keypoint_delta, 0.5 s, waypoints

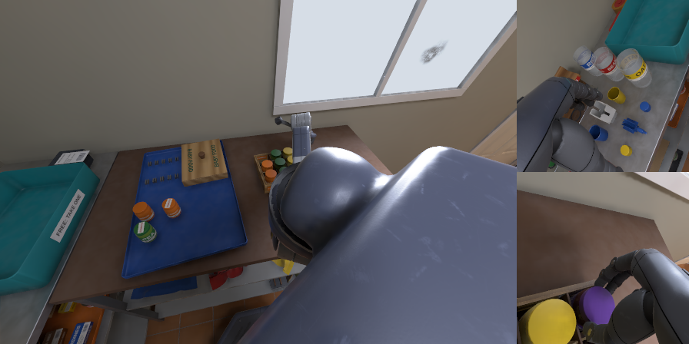R 199 582 692, 0 100 0, 51 0 86, 42, tips 16 18 124, 24 74 125, 6 74 125, -10 43 56, -22 42 51. L -528 317 -151, 0 100 0, 90 0 -43, 96, tips 15 12 123, 21 -106 124, 4 -106 125, -13 -107 122, -28 -104 102. Base. Head -56 47. Camera 663, 0 73 68, 100 0 0

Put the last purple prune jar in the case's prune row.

R500497501494499486506499510t500493500i500508500m500508500r500499502l500499501 L500500500500500499500500500 B499500500
